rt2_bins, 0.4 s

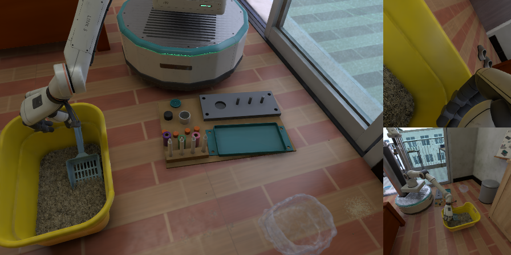R 678 -390 164, -33 -13 -93, 37 -93 0, 40, tips 27 17 177, 30 77 178, 6 79 178, -15 57 154, -31 62 142. Base. Camera 1213 119 895, -62 -2 -78, -9 100 4

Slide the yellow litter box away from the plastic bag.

0 92 114 128 128 128 128 180 128 128 128 128 128 128 128 128 128 128 128 128 127 133 131 128 128 128
